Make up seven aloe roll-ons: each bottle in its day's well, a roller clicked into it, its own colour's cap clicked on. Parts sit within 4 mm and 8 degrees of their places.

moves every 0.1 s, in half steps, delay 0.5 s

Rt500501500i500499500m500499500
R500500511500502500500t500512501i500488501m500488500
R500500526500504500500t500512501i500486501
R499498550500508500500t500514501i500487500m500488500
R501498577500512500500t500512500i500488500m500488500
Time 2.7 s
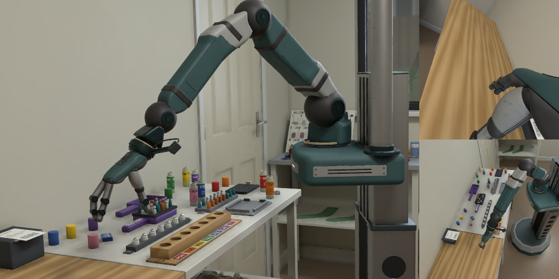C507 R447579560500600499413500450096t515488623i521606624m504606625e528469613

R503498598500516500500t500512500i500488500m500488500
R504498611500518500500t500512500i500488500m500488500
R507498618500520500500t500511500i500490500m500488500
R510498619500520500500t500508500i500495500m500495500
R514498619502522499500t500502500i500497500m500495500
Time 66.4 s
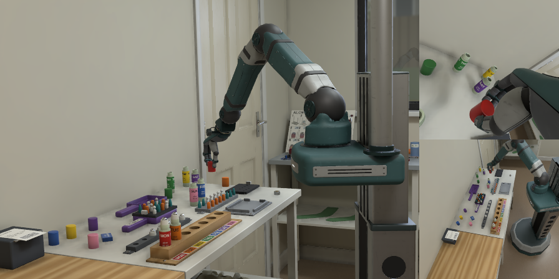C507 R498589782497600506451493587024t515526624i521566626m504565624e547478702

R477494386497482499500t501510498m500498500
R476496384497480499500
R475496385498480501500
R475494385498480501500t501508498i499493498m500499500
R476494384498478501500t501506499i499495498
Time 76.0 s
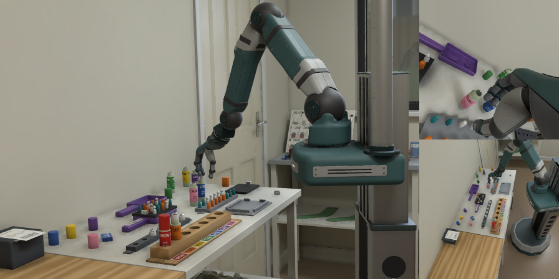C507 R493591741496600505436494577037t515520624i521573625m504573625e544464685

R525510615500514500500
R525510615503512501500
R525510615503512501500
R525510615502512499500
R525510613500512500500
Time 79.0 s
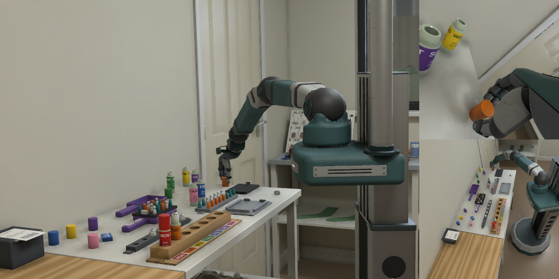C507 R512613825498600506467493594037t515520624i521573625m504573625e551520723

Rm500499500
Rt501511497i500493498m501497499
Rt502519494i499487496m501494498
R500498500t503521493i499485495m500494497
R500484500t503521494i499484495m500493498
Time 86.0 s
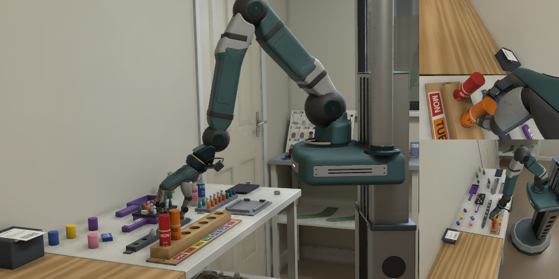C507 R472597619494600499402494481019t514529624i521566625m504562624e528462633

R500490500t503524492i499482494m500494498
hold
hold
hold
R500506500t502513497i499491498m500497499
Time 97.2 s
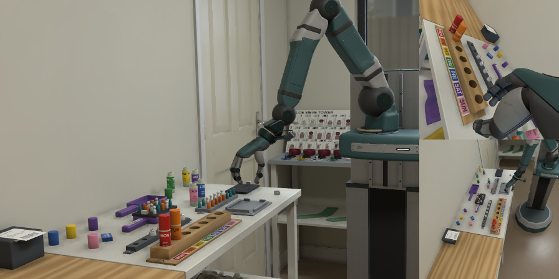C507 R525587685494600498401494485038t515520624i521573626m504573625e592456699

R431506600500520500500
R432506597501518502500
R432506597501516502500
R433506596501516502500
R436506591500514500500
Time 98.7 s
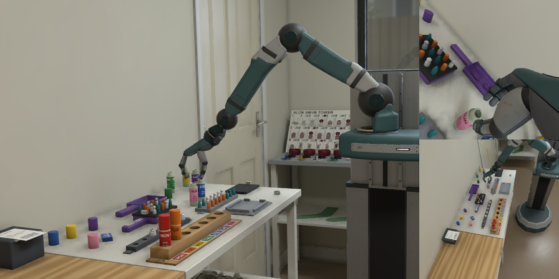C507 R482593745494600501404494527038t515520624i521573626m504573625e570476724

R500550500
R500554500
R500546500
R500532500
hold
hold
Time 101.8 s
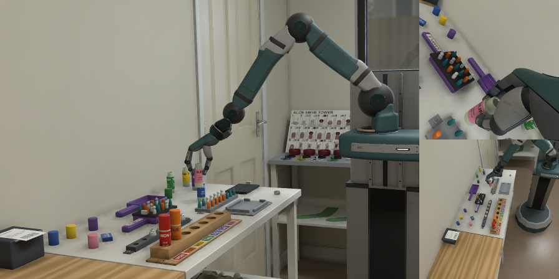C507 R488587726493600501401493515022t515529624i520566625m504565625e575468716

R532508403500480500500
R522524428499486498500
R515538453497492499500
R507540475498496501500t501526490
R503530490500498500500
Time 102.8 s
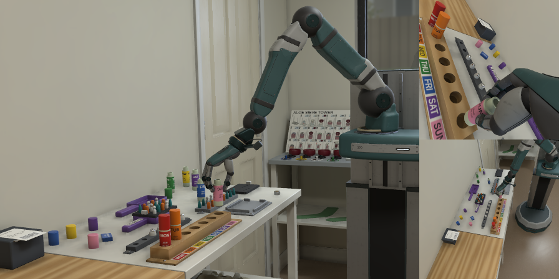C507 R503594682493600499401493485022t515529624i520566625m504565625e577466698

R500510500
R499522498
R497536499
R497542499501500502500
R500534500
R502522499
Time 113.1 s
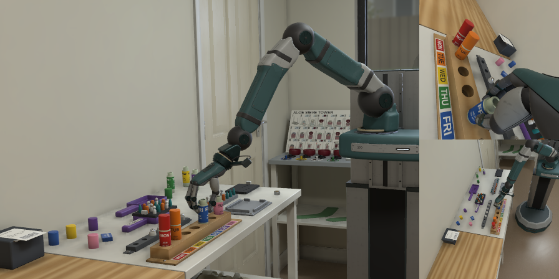C507 R491602656494600498405493470022t515530624i521567625m504566625e569479686

Rt503521493i499485495m500494498
R500502500t501507498i500495499m500498499
Rt500499500i500501500m500501500
R500502500t500497500i500503500m500503500
Rt500496500i500505500m500505500
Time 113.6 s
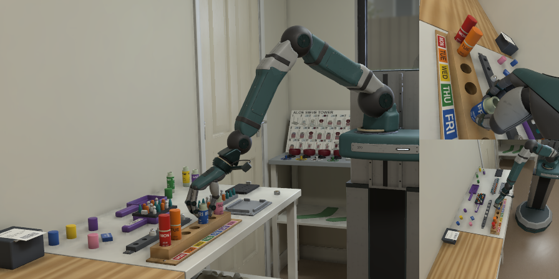C507 R491605656494600498405494469022t515530624i521567625m504566625e567481685

Rt500492500i500507500m500507500
Rt500494500i500503500m500505500
Rm500501501
Rt500499500
R500498500m500499500
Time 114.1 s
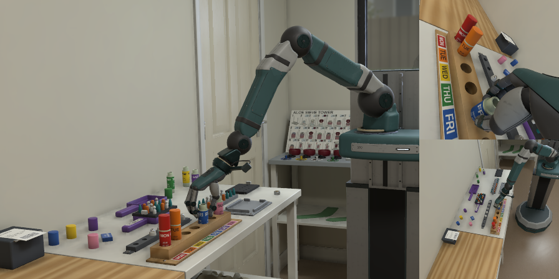C507 R491606656494600498405494469026t515527624i522569625m504568625e567482685

R500484500
R501466502
R500444504
R497430514500502500500
R491438541500508500500
R484458571500514500500
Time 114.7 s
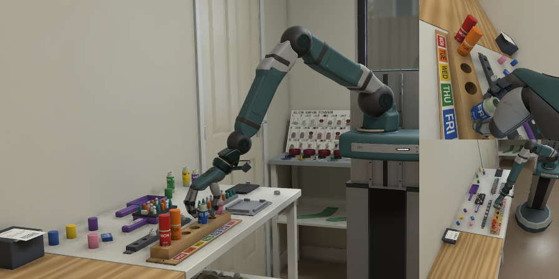C507 R491605656494600498405494469038t515520624i522574625m504573625e567482685

R477480596500518500500
R471494609500522500500
R472502615500522500500
R472502617500522500500
R473500619500522500500
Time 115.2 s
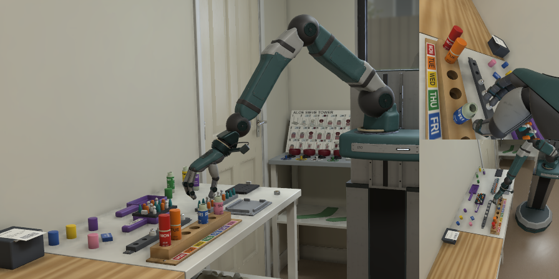C507 R490591662494600498404494473038t515520624i522573625m504573625e573473689

R472500617500522500500
R473502619500522500500
R473502619500520500500
R475502618503520501500
R475500618501520502500
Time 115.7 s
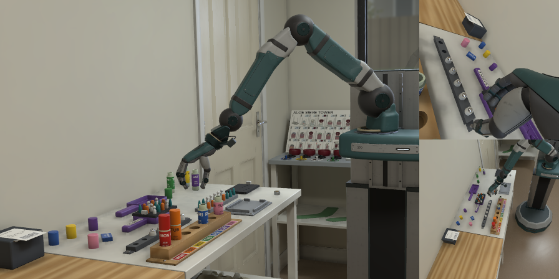C507 R484590687494600499401494490038t515520624i522573625m504573625e572472700

R473500619501520502500
R473500619500520500500
R472500617500518500500
R474502616500518500500
R476502616503516501500
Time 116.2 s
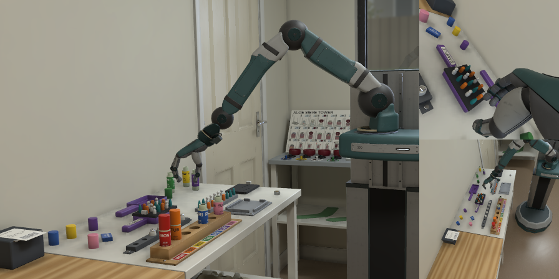C507 R476590719493600501401493510038t515520624i522573625m504573625e569475712

R475500618501516502500
R475500618501516502500
R474500616500516500500
R473500615500514500500
R476502616501514502500
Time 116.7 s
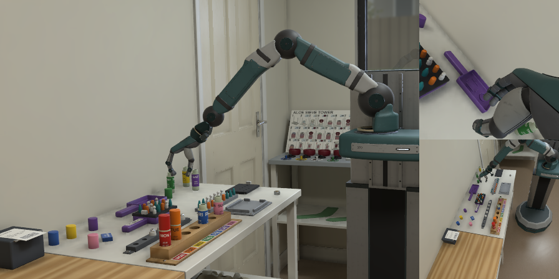C507 R469591748494600501404494527038t515520624i522573625m504573625e566481724

R475502614501514502500
R476502609501512502500
R480504593501510502500
R483508576501508502500
R491510551501506502500
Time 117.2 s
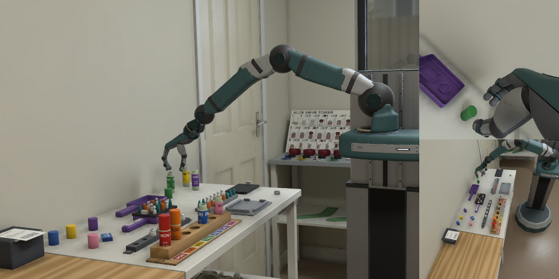C507 R462591778495600502409494540038t515520624i522573625m504573625e563493737

R494512528
R498508512
hold
R501500502
R501498502500500500500
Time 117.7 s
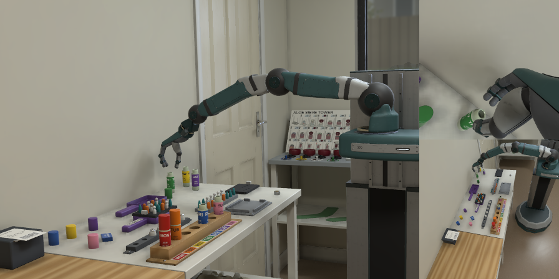C507 R457592800495600503413494548038t515520624i522573625m504573625e561513747

R500500500
hold
R500502500
R500514500
R500530500
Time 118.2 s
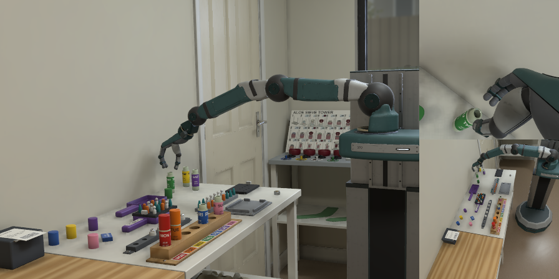C507 R457594804494600504413493550038t515520624i522573625m504573625e560519749

R497548499
R497556499
R499548498
R500530500
R500514500
hold
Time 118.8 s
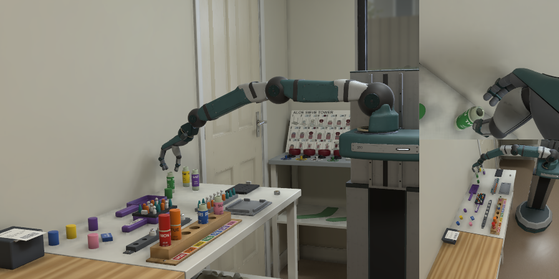C507 R457597804494600503413493550038t515520624i522573625m504573625e560521749

hold
hold
R500500500t500510500i499490500m500490500
R501502502t501507499i499495499m500498500
Rt500503500i500496500m500497500
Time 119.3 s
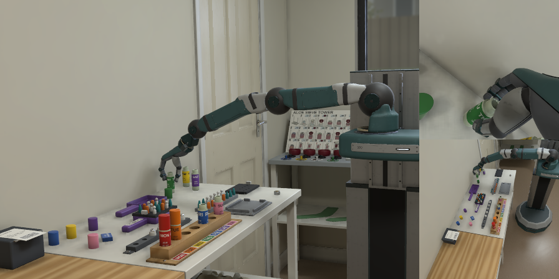C507 R456607804494600503413493550038t515520624i522573625m504573625e560530749

Rt500502500i500498500m500499500
Rt501512497i500490498m500494499
Rt501516496i500489497m500494498
R500498500t501514496
R502484499t502516495i499489496m500495498
R502466499t502518494i499488496
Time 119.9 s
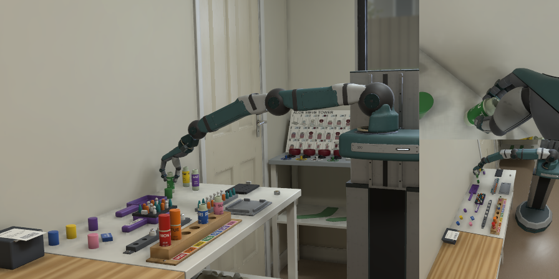C507 R456607804494600503413493550027t515526624i521568625m504569625e560531749

R500440500t502519494i499486496m500494498
R500422496t502520494
R504420479500498500500t502521494i499485496m501493498
R509432458500496500500t503524492i499483495m501493498
R514454427500492500500t503526490i499481493m501492497
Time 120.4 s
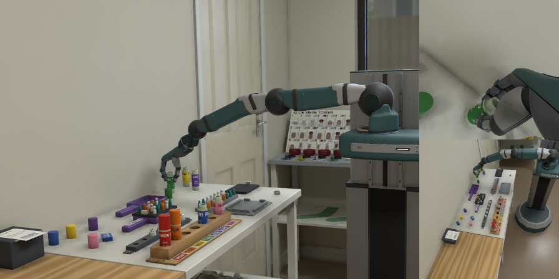C507 R457606804494600503413493550023t515528624i522566625m504565625e560530749

R517474404500488500500
R520488390500486500500
R520492386499486498500
R520494386499486498500
R518494387499484498500
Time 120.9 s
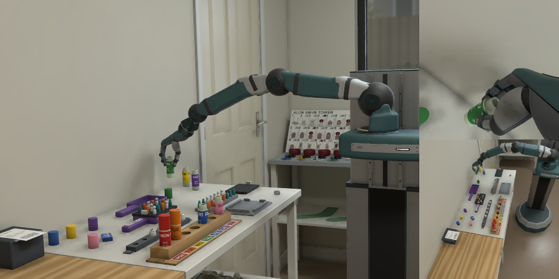C507 R457589800494600503413493548022t515529624i522566625m504565625e561511747

R518494385499484498500
R518494385499484498500
R520494384500484500500
R520494384500484500500
R518494387499482498500
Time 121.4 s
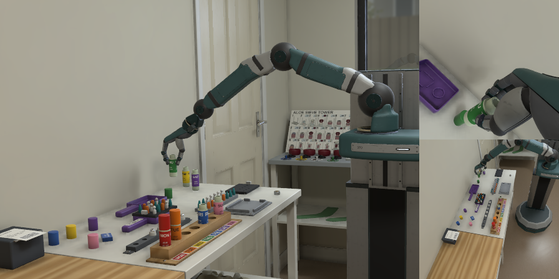C507 R462585773493600503408492538021t515529624i522565625m505565625e564490735

R518494387499482498500
R520494384500482500500
R520494384498482501500
R520494384499482498500
R520494384499480498500
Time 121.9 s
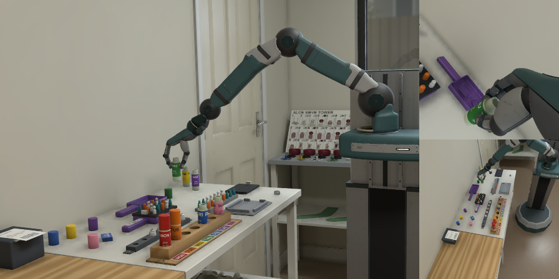C507 R467584744492600502403492524021t515529624i522565625m505565625e567479723

R520494384500480500500
R518492385500480500500
R520494384500480500500
R521494383499480498500
R520494384499480498500
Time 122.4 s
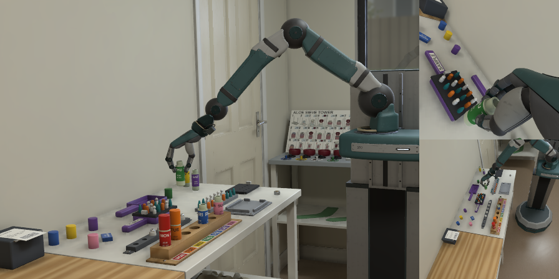C507 R472583719492600501401492510021t515529624i522565625m505565625e570473712

R519492382500480500500
R520494384500480500500t504526491
R521494388500480500500
R519498397500482500500
R517504409498484501500
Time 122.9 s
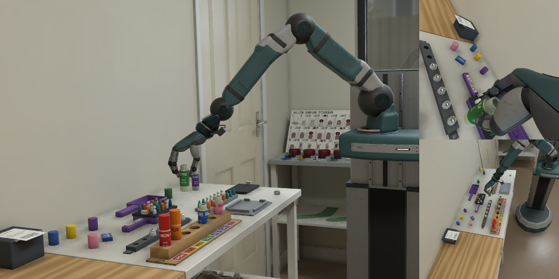C507 R477581687493600500401493490021t515529624i522565625m505565625e573470701

R515528420498486501500
R513552432500488500500
R508564451500492500500
R506562472
R504548488
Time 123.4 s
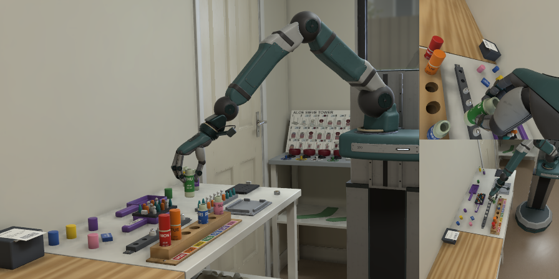C507 R482580659493600499404493472022t515528624i522565625m505565625e575470690

R503532497500500500500
R499514498
R500504500
hold
hold
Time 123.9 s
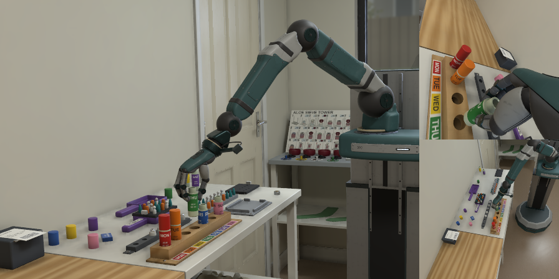C507 R484590645494600498407493464022t515528624i522565625m505565625e570478682

R502510499
R502522499
R502534499
R500538500
R501532502
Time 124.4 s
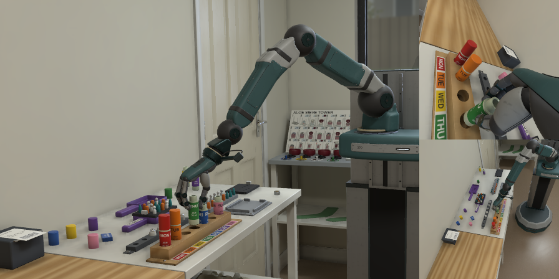C507 R484596644494600498407493464022t515528624i522565625m505565625e569481681

R501522502
R500510500500500500500
hold
hold
hold
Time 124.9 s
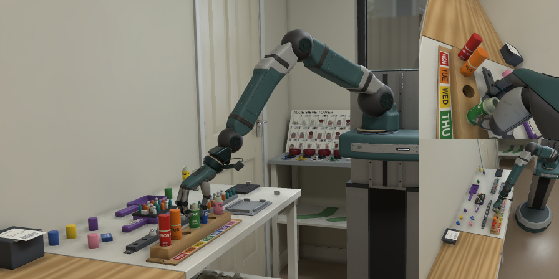C507 R484603644494600498407493464022t515528624i522565625m505565625e566485680

R500500500t502514496i499491497m500496498
R500502500t501500500i500499500m500499500
Rt500498500i500502500m500502500
Rt500496500i500504500m500504500
Rt499493500i500507500m500508500
Ri499506500m500507500
Rt500497500i499503500m500503500
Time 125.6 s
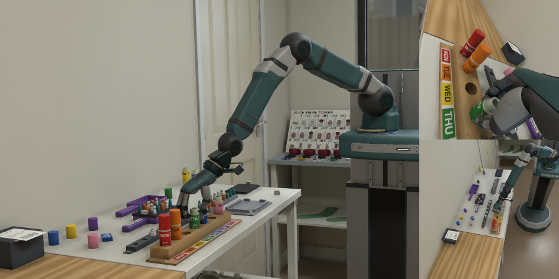C507 R484605644494600498407493464022t515528624i522565625m505565625e565487680

hold
R500498500
R500484500
R501468502
R502446504
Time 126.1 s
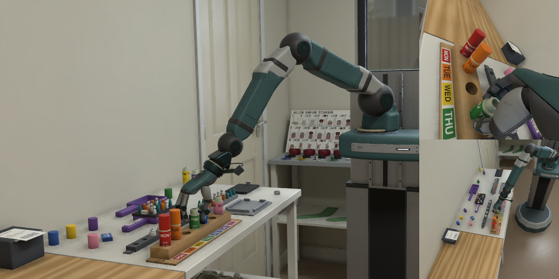C507 R484605644494600498407493464037t515521624i522573625m504572625e565487680

R500430511500502500500
R499436535500506500500
R499456565500512500500
R497480592501516497500
R496494607501518497500
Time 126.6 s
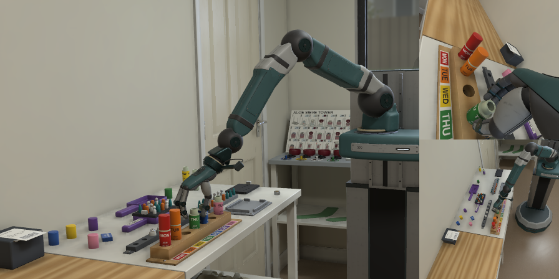C507 R485601644494600498407493464038t515520624i521573625m504573625e566485680

R497500614500520500500
R498500616500520500500
R498500617500520500500
R498500617500520500500
R496500618500522500500
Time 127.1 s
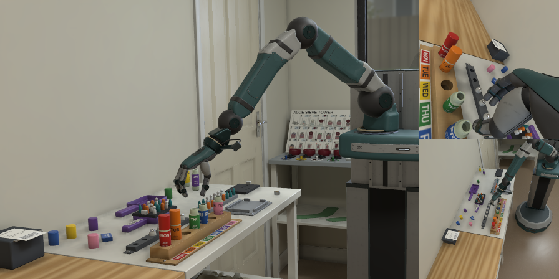C507 R484590659494600498404494472038t515520624i521573625m504573625e572475687

R496502618500522500500
R496502618500522500500
R498500617502520499500
R499500619502520499500
R498500617501522502500
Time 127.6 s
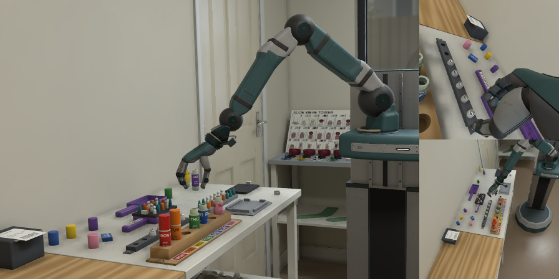C507 R484590685494600499401494488038t515520624i521573625m504573625e572472699

R498500617501522502500
R498500617500520500500
R498500617502520499500
R499500619500520500500
R499500619500520500500
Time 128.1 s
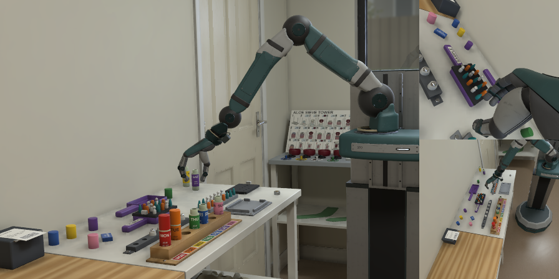C507 R483590714494600500400494507038t515520624i521573625m504573625e572471711

R498500617501520502500
R498500617501518502500
R500502617500518500500
R498500617500518500500
R500500617500518500500
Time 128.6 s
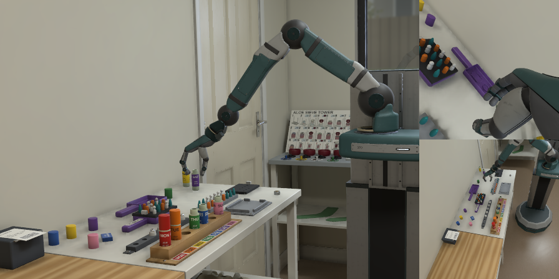C507 R483590743494600502404494526038t515520624i521573625m504573625e572474723

R500500617503516501500
R499500615503516501500
R500500612501516502500
R501500608500514500500
R501504592500512500500
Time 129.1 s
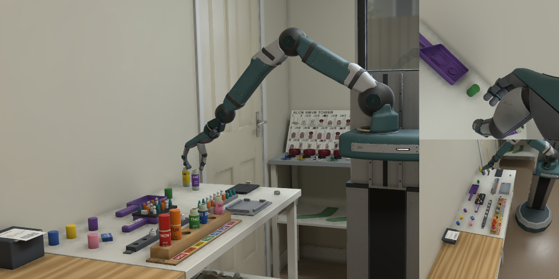C507 R482590772494600502409494542038t515520624i521573625m504573625e571479735

R501508575501510502500
R501512549
R501512528
R501508513500500500500
R502504504500500500500
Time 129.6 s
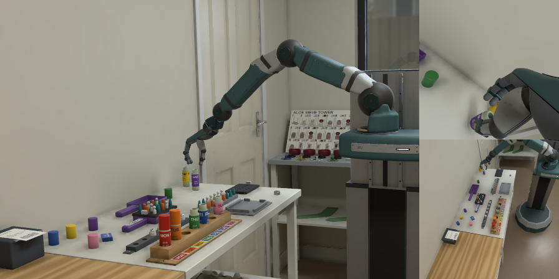C507 R482590801494600504416493554038t515520624i521573625m504573625e571489747

hold
hold
R499508498
R497520499
R497536499
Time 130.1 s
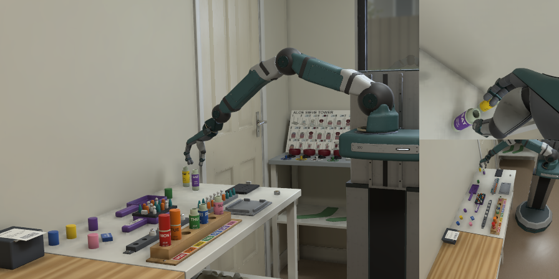C507 R482593813495600504419493559038t515520624i521573625m504573625e571496753

R498546501
R498548501
R500542500
R500530500
R500520500
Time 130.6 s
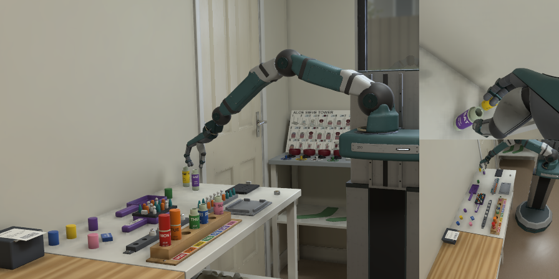C507 R481596813495600504419493558038t515520624i521573625m504573625e570497753

hold
hold
hold
hold
R500502500t500505500i500490500m500490500
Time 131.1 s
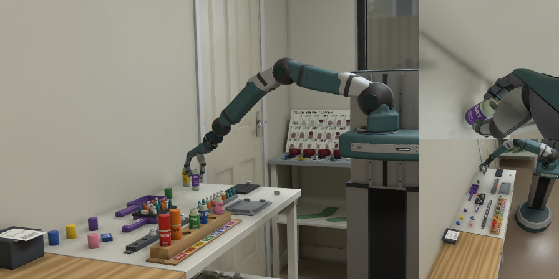C507 R481605813495600504419493558038t515520624i521573625m504573625e568504754

R500504500
Rt500505500i500495500m500496500
Rt500504500i500497500m500498500
Rt500509498i500494498m500498499
Rt501518495i499486496m500494498
R502498499t503527491i499481493m500491497
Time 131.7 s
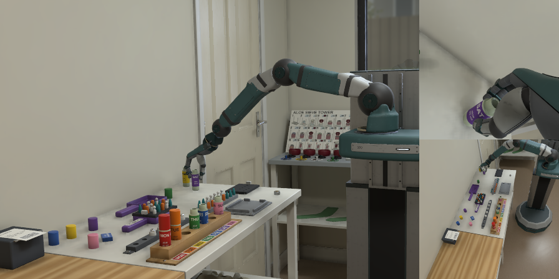C507 R481607813494600504419493558030t515523624i521568626m504568625e568505755

R502484499
R500466500t503527491i499480493m500491497
R500440500
R500420496
R502418480500498500500
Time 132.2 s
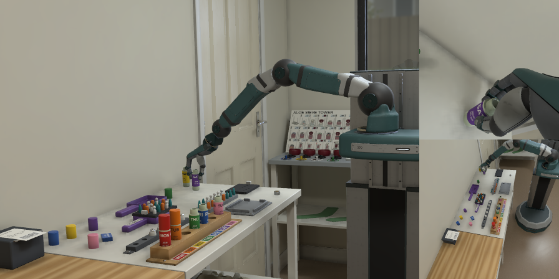C507 R481607813494600504419493558022t515527624i521565625m504564625e568505755

R503432455500496500500t503526491i498482494
R507456426500492500500
R509474401500488500500t503524492i498484494m501493497
R512488387499486498500t503522493i499484494m501494498
R511490385499484498500t503521494i499485495
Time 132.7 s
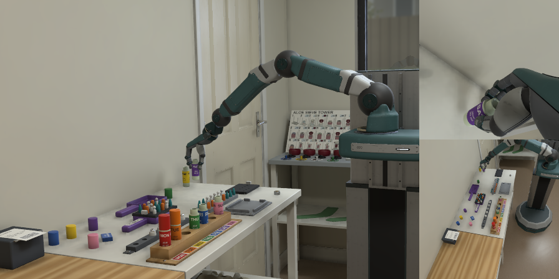C507 R481594812494600504419493558021t515526624i522563625m504562625e570498753

R511492385499484498500t503520494
R511492383499484498500i499486495m500494498
R510494381498484501500
R511492383500482500500t502519494m500495498
R511492383499482498500t502520494
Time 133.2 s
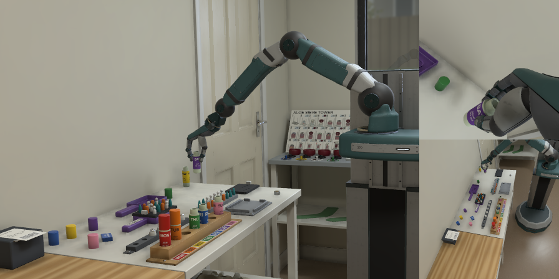C507 R484586790494600504414493550022t515526624i521564626m504563625e573482743

R511492383499482498500t502521493i499484494m501494497
R510494381499480498500t502524492i499483494m501493497
R510492381500480500500t502525492
R510492381500480500500t502527491i500481493
R512492381498480501500m500492497
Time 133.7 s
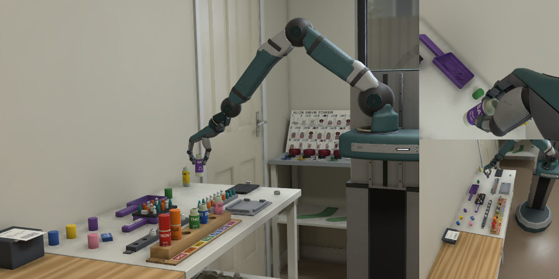C507 R487584761493600503407492536022t516526624i521564625m504563625e576472731

R512492381499478498500
R510492381499478498500t503526491i498482493m501493497
R512492383500478500500t503525492i498483494
R512492381500478500500t503523492i498484494
R512492381500476500500t503523493m500494498
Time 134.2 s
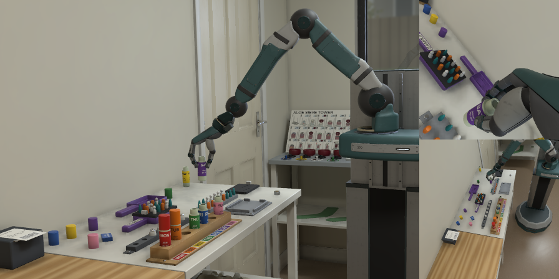C507 R489582734493600502403493521022t515526624i521564625m504562625e579466719

R512494381500476500500i498485495
R511496383500478500500t503522493
R512502387497478499500
R510526399498482501500t502521494
R509550416500484500500i499485495
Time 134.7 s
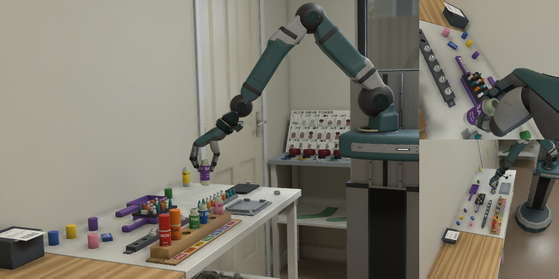C507 R493580702493600500400493499022t515526624i522563625m505563625e582462707

R506564441500488500500
R503564466
R503550486
R502532495
R502514499500500500500
